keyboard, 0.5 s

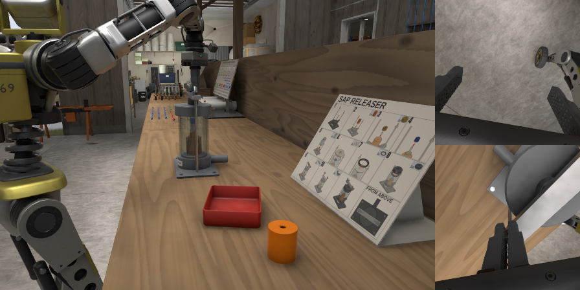R -79 61 1171, 0 100 0, -43 0 -90, 4. L -790 90 1382, 0 100 0, 70 0 -71, 110. Base. Camera 342, 0 23 97, 100 1 0

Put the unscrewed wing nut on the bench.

R> d2 r1 w7 q18 x4
